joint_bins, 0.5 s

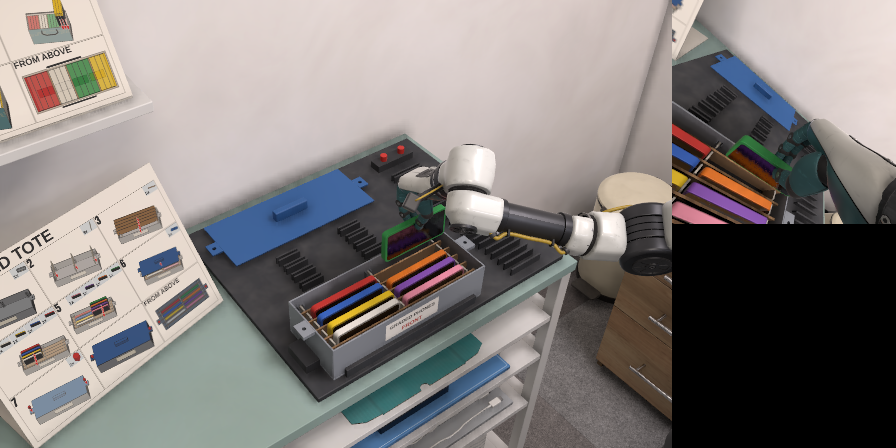R joints 25 23 83 -14 -86 51, 509 -489 171, -3 -10 -99, 51 -86 7, 6, tips 15 36 124, 23 58 125, 7 57 125, -9 41 57, -21 38 54. Torso joints 435. Base. Camera 720 555 1106, -5 -74 -67, -100 7 -1

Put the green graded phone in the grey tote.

130 124 122 125 133 129 0 128 128 128 128 128 128 128 128 128 128 128 128 128 128 128 128 128 128 128
